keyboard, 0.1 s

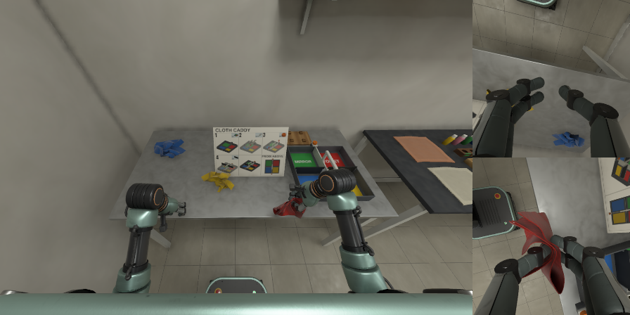R 238 608 295, -21 96 21, 16 -18 97, 0, tips 0 -8 145, 12 7 147, -12 8 146. L -247 623 254, 0 98 21, -98 4 -17, 20, tips 0 19 146, 12 -18 146, -12 -18 146. Base. Head 0 49. Camera 1610, 0 75 66, 100 0 0

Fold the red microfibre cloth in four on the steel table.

R> a3 f1 w3 k1 e2 j1
